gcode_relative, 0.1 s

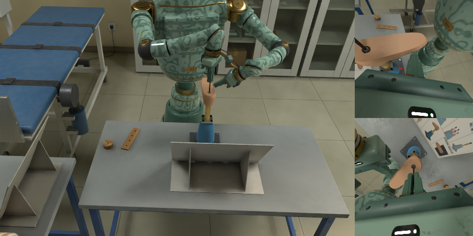R 435 23 1117, 0 0 -100, 78 -62 0, 4. L 354 83 1031, -44 -62 -64, -81 59 -1, 0. Base. Camera 1615 -333 1868, -77 14 -62, 17 99 1

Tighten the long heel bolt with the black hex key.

T1 G91 G1 X-0.4 Y0.0 Z-0.7 A0.0 B0.0 C0.0 S0.0
T2 G91 G1 X0.0 Y0.0 Z0.0 A0.0 B0.0 C0.0 S0.1
